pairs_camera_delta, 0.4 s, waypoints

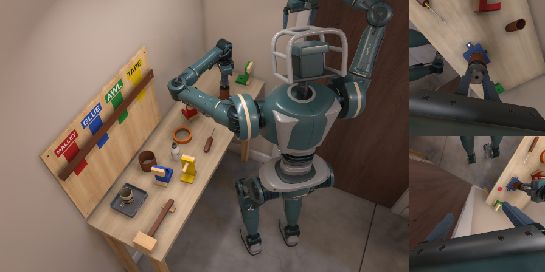R 400 -481 1511, 4 61 79, -97 21 -10, 110. L 101 -279 1775, 6 60 79, -27 -76 60, 27. Base. Camera 1421, -4 -61 -79

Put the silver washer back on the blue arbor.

R: position x=+0 y=+1 z=+0 | L: position x=+0 y=+3 z=+6 grip=-15 | base forward=+0 left=+0 turn_left=+0.0
